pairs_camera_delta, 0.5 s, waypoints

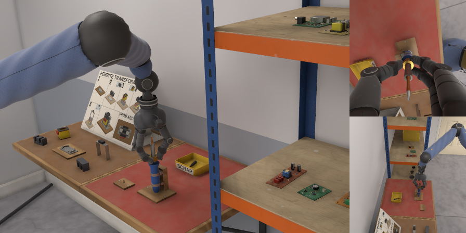R -72 134 1559, 7 94 35, -92 19 -33, 14, tips 0 -21 176, 15 16 177, -15 15 177. Base. Camera 800, -7 -94 -34

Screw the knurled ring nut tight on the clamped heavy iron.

position x=-2 y=+0 z=-1 rotation rx=+3.5 ry=+51.7 rz=+19.4 grip=-13 thumb thumb_x=+0 thumb_y=+16 thumb_z=-7 index index_x=+0 index_y=-10 index_z=-4 middle middle_x=+0 middle_y=-9 middle_z=-4 | base forward=+0 left=+0 turn_left=+0.0
